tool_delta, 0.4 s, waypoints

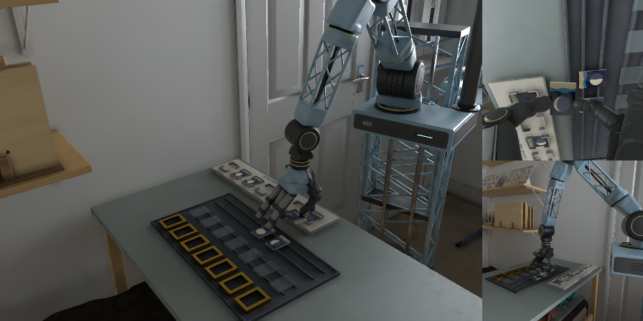R 145 799 1243, -5 100 1, -89 -4 -45, 36, tips 0 -31 158, 30 116 164, 0 28 161, -30 118 163. Base. Camera 882, -1 43 90, 100 3 0

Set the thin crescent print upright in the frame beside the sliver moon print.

R461474500496502436496t500502499i500500500m500499499r500498500 B500500500
